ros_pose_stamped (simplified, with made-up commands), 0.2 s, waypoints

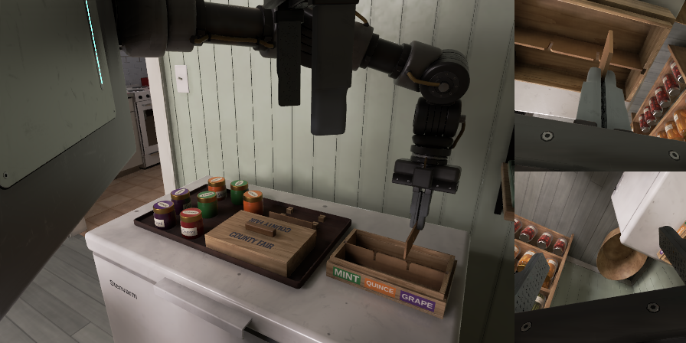R 316 -16 418, 0 0 -100, 0 100 0, 110. L 622 273 123, -14 -16 -98, 74 -67 0, 2. Camera 250 -279 459, 9 93 -34, 99 -11 -4
right_pose: {position: {x: 0.3163, y: -0.0159, z: 0.4181}, orientation: {x: 0.001, y: 1.000, z: 0.000, w: 0.000}}
right_gripper: {position: 0.1100}
left_pose: {position: {x: 0.6216, y: 0.2732, z: 0.1226}, orientation: {x: 0.909, y: 0.403, z: -0.096, w: 0.044}}
left_gripper: {position: 0.0017}

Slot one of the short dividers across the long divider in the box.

right_pose: {position: {x: 0.3165, y: -0.0166, z: 0.4180}, orientation: {x: 0.001, y: 1.000, z: 0.000, w: 0.000}}
left_pose: {position: {x: 0.6206, y: 0.2715, z: 0.1044}, orientation: {x: 0.909, y: 0.403, z: -0.096, w: 0.043}}
left_gripper: {position: 0.0000}
